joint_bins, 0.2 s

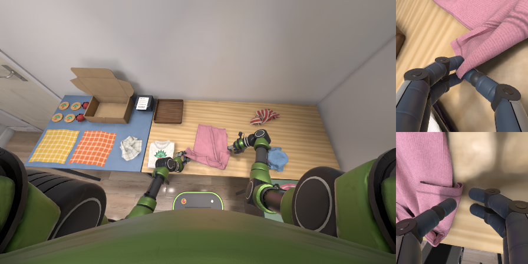R joints 20 4 70 48 -96 64, 438 -236 53, 0 22 -98, 1 -98 -22, 15, tips 0 -15 144, 12 17 146, -12 17 146. L joints -12 -18 85 29 -58 7, 413 93 38, 73 -23 -65, -68 -42 -60, 0, tips 0 6 146, 12 -6 147, -12 -5 146. Torso joints 818. Base. Head 0 63. Camera 95 0 1003, 45 0 -89, 0 -100 0

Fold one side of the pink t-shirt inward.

117 125 131 115 142 136 44 128 125 129 128 130 129 128 130 129 128 128 128 128 128 128 0 128 128 128 128 128 128 128 128 128 128 128 128 128 128 128
